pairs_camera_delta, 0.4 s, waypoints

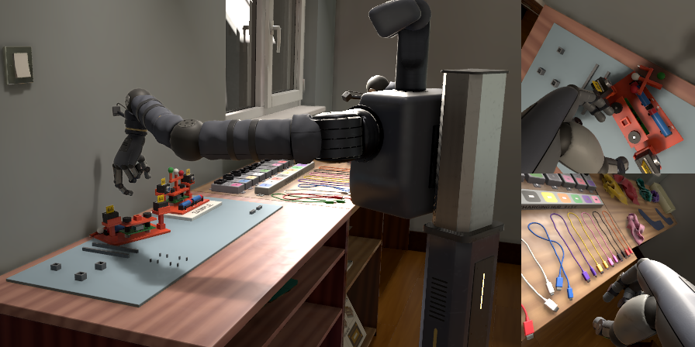R 373 -117 2199, 7 97 23, -9 -22 97, 13, tips 15 27 124, 15 66 126, 7 44 74, -10 40 66, -22 39 60. L -337 25 1716, 30 80 52, 61 -58 54, 58, tips 15 -11 124, 24 -84 125, 6 -83 126, -10 -40 66, -21 -39 60. Base. Camera 551, 2 -98 -21

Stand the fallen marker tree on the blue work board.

R: position x=+0 y=+0 z=+0 grip=-1 thumb thumb_x=+0 thumb_y=+0 thumb_z=+0 index index_x=+0 index_y=+0 index_z=+0 middle middle_x=+0 middle_y=+0 middle_z=+0 ring ring_x=+0 ring_y=+0 ring_z=+0 little little_x=+0 little_y=+0 little_z=+0 | L: position x=+0 y=-12 z=-2 grip=+1 thumb thumb_x=+0 thumb_y=+0 thumb_z=+0 index index_x=+0 index_y=+0 index_z=+0 middle middle_x=+0 middle_y=+0 middle_z=+0 ring ring_x=+0 ring_y=+0 ring_z=+0 little little_x=+0 little_y=+0 little_z=+0 | base forward=+0 left=+0 turn_left=+0.0
